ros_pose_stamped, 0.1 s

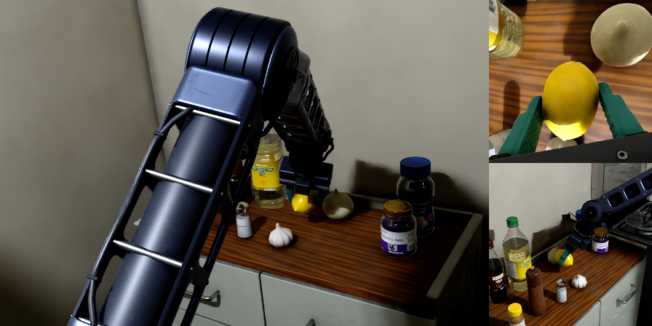R 622 703 78, 6 49 -87, 88 -44 -19, 57. Camera 320 -448 643, 14 92 -36, 98 -19 -11
pose: {position: {x: 0.6218, y: 0.7029, z: 0.0778}, orientation: {x: -0.835, y: -0.487, z: -0.156, w: 0.204}}
gripper: {position: 0.0574}

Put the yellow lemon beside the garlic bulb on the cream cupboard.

pose: {position: {x: 0.6215, y: 0.6369, z: 0.0746}, orientation: {x: -0.870, y: -0.424, z: -0.168, w: 0.188}}
gripper: {position: 0.0472}
